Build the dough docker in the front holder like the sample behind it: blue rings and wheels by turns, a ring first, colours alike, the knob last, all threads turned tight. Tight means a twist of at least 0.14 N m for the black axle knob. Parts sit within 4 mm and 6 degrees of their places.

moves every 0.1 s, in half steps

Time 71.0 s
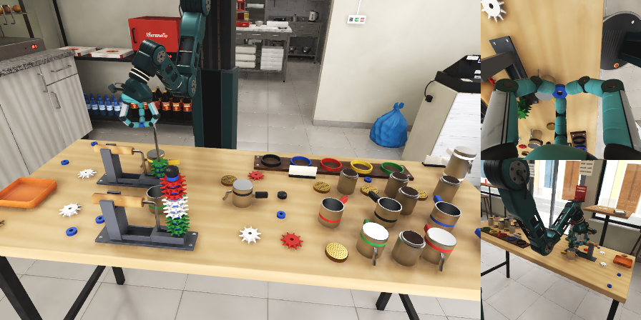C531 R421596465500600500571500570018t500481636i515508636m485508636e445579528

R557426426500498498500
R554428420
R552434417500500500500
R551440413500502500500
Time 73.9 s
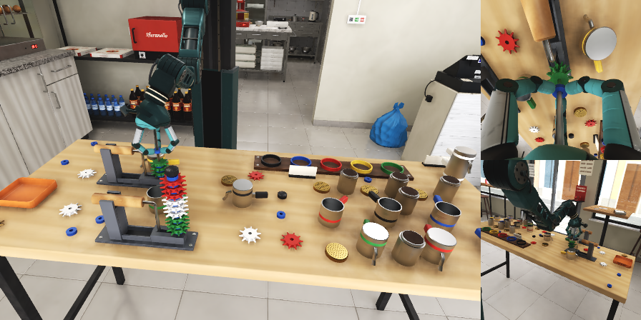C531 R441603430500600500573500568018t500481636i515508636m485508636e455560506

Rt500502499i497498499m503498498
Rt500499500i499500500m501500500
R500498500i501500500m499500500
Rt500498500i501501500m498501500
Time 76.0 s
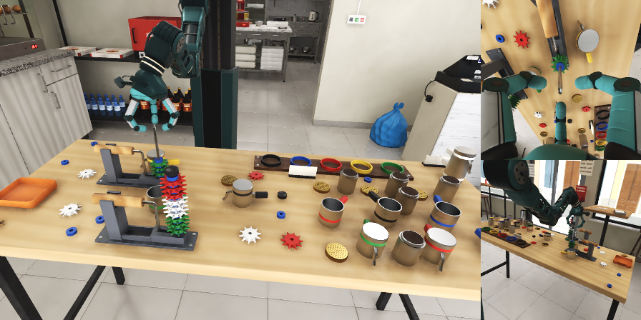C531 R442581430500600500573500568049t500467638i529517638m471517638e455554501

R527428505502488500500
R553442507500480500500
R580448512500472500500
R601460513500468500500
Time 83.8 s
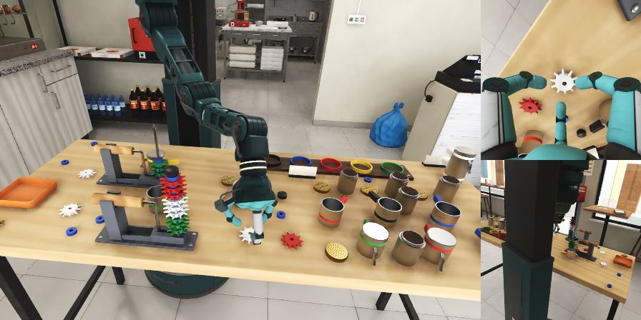C531 R509623373500600500483500599049t500467638i529517638m471517638e471566447

R500526502
R500534502
R500534502500498500500
R500528500
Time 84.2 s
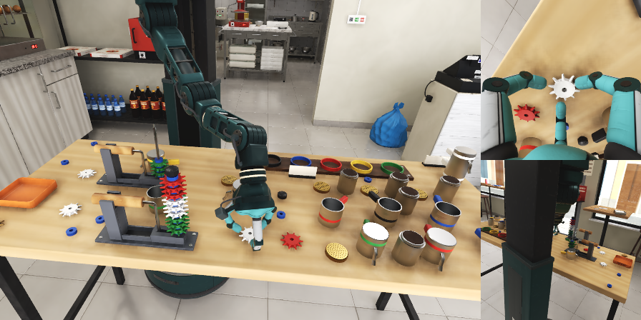C531 R510629374500600500482500598049t500467638i529517638m471517638e471566447

R500520500
hold
hold
Rt500503499i498499499m502499499
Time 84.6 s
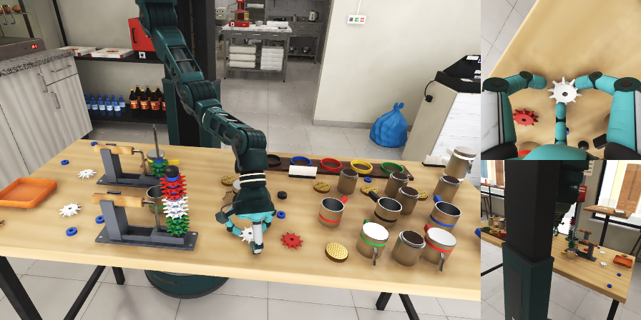C531 R510631374500600500482500598049t500467638i529517637m472516638e471565446

Rt500505499i496497499m504498499
hold
Ri495497500m505497500
Rt500503500
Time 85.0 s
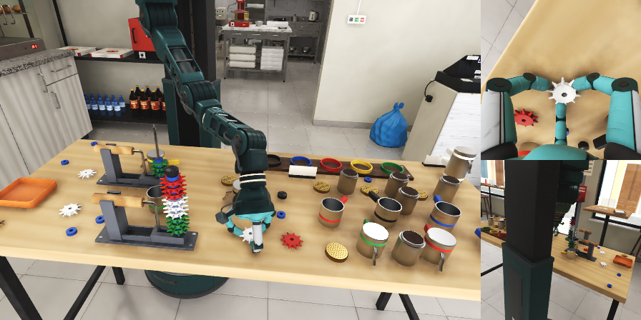C531 R510631374500600500482500598041t500472637i525515637m474515637e471566446

Rt500507500i500500499m501500500
Rt500505499i500500499
Rt500504500m500500499
Rt500502500
hold
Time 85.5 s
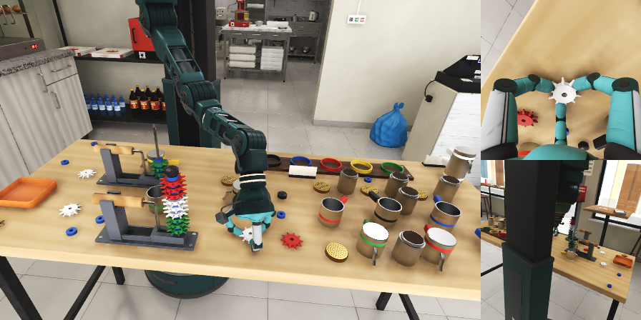C531 R510631374500600500482500598037t500479637i526515636m474515636e471566446

Rt500502500
Rt500502500
hold
Rt500502500
Rt500502500
hold
Rt500502500
hold
Rt500497500
Rt500499499i497498499m503498499
Rt500501498i495497498m505497498
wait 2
R500498498
R500490498e502488498
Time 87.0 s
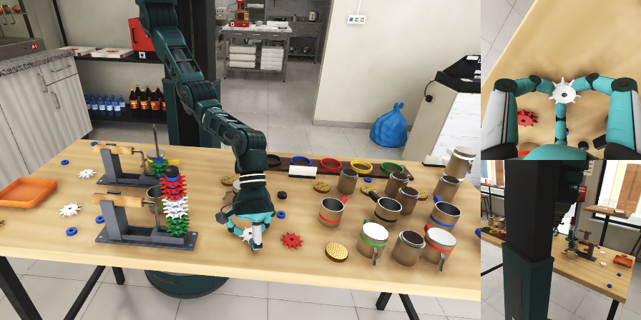C531 R510631374500600500482500598035t500479635i525514636m475514636e471566446

R500478500e502476500
R500464500e500462500
R500454500e500456500
R500444500e500456500
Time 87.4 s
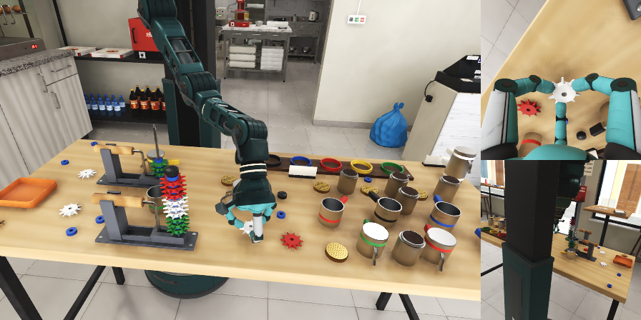C531 R510623374500600500482500598034t500480635i524514636m476514636e471559446

R500442500e500458502
R500450500e500458500
R500458500e500456500
R500458500e500456500
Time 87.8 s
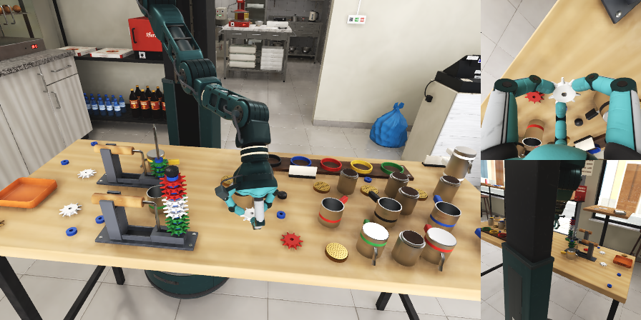C531 R510613374500600500482500598034t500480635i524514636m476514636e471550446

R498456500e500456500
R498454500e500454500
R498452502e500454500
R500452500e502452500
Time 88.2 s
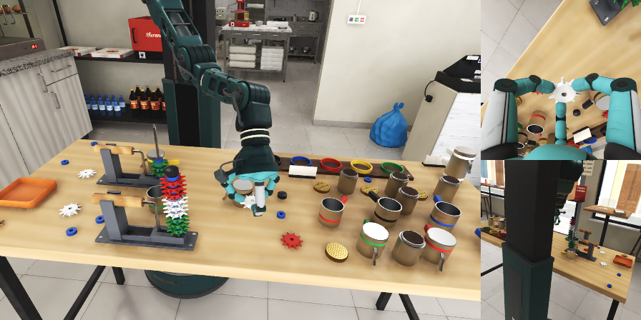C531 R509603374500600500482500598034t500480635i524514636m476514636e471541447

R500454500e502452500
R500454500e502452500
R500452500e502452500
R500454502e502454500
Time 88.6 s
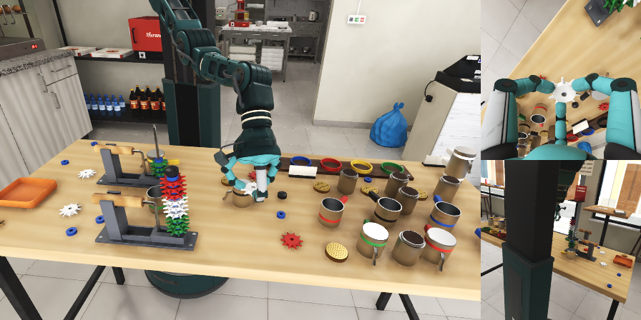C531 R510594374500600500482500598034t500480635i524514636m476514636e471531446

R500456500e502452500
R500464500e502450498
R500474500e502458498
R500486500
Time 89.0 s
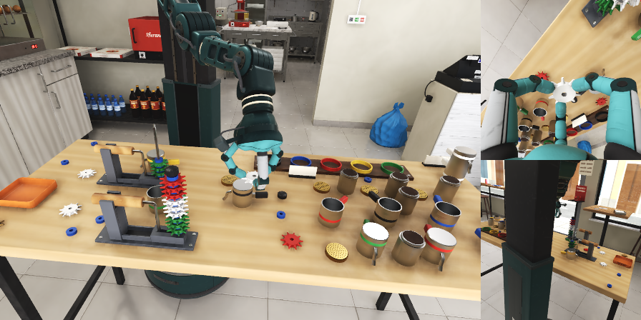C531 R510587374500600500482500598034t500480635i524514636m476514636e471521446

hold
hold
hold
hold
R486496511500504500500
